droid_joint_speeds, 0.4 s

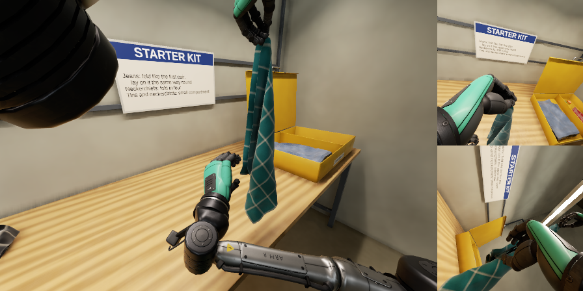R joints 77 11 -82 109 -31 -98 39, 546 50 1088, 83 -45 -32, 53 45 72, 30, tips 15 24 124, 21 69 125, 4 69 125, -13 70 122, -28 72 110. L joints 146 -6 -92 36 73 -88 111, 625 -19 1437, 67 -36 -64, -52 -85 -7, 0, tips 15 -47 124, 23 -52 126, 4 -45 124, -13 -47 122, -27 -49 110. Torso joints 225. Base. Head 10 12. Camera 161 16 1316, 92 17 -35, 17 -99 -3

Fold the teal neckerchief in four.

[0.14, -0.18, 0.00, -0.21, 0.33, -0.07, -0.64, 0.69, 0.000, 0.000, 0.000, 0.000, 0.000, 0.000, 0.000, 0.000, 0.000, 0.000, 0.000, 0.000, 0.000, 0.000, 0.000, 0.00, 0.00, 0.00, 0.00, 0.00, 0.00, 0.00, 1.00, 0.000, 0.000, 0.000, 0.000, 0.000, 0.000, 0.000, 0.000, 0.000, 0.000, 0.000, 0.000, 0.000, 0.000, 0.000, 0.000, 0.000, 0.000, 0.000, 0.00, 0.00]
